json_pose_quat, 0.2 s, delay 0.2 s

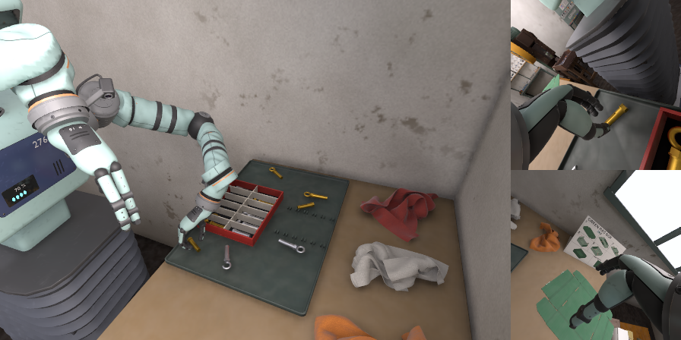R 436 -99 1183, 0 0 -100, 89 -45 0, 81, tips 13 -10 103, 18 89 104, 3 90 105. L 364 137 839, 0 0 -100, 52 86 0, 23, tips 12 -22 104, 20 -57 105, 5 -57 106. Camera 734 -326 1439, -30 77 -56, 94 34 -4
{"right": {"position": [0.436, -0.099, 1.183], "rotation": [0.001, 0.852, 0.523, 0.001], "gripper": 0.081, "thumb": [0.013, -0.010, 0.103], "index": [0.018, 0.089, 0.104], "middle": [0.003, 0.090, 0.105]}, "left": {"position": [0.364, 0.137, 0.839], "rotation": [0.001, 0.269, 0.963, 0.000], "gripper": 0.023, "thumb": [0.012, -0.022, 0.104], "index": [0.020, -0.057, 0.105], "middle": [0.005, -0.057, 0.106]}}

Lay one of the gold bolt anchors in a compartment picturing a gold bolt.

{"right": {"position": [0.437, -0.098, 1.183]}, "left": {"position": [0.365, 0.137, 0.836], "thumb": [0.013, -0.021, 0.104]}}
